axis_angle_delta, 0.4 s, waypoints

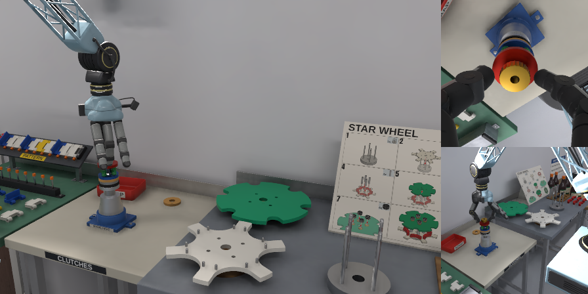R 671 39 216, 0 0 -100, -67 -74 0, 46, tips 0 -36 176, 30 122 159, 0 33 178, -30 125 157. Base. Camera -260 -703 595, 88 37 -29, 39 -92 1

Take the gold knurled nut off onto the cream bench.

position: 0.0 0.0 -0.1; rotation: 0.00 0.00 -1.00 45.8; gripper: 3.0; thumb: 0.0 0.9 0.0; index: 0.0 0.2 -0.2; middle: 0.0 -0.9 0.0; ring: 0.0 -0.1 0.0
base: -0.1 0.0 0.0
